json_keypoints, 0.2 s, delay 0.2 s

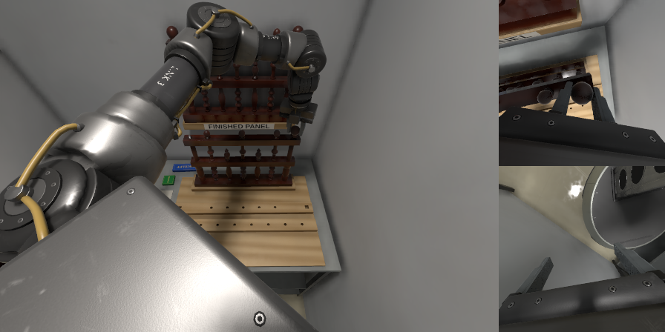R 9 -299 622, 1 2 -100, 1 100 2, 110. L 661 281 1127, 16 1 -99, 25 -97 3, 34. Base. Head 39 50. Camera 109 48 1609, 50 41 -76, 63 -78 0
{"right": {"points": [8.0, -301.0, 741.8, 8.4, -363.7, 620.5, 9.7, -233.7, 623.1]}, "left": {"points": [642.1, 280.1, 1245.2, 667.8, 254.8, 1127.6, 654.2, 307.1, 1125.8]}, "base": [0.0, 0.0, 0.000], "head": [0.682, 0.871]}

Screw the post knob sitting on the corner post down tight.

{"right": {"points": [8.6, -300.8, 741.9, 8.9, -363.5, 620.7, 10.2, -233.5, 623.1]}, "left": {"points": [645.7, 278.3, 1242.2, 666.9, 269.5, 1124.0, 661.3, 289.0, 1123.3]}, "head": [0.681, 0.871]}
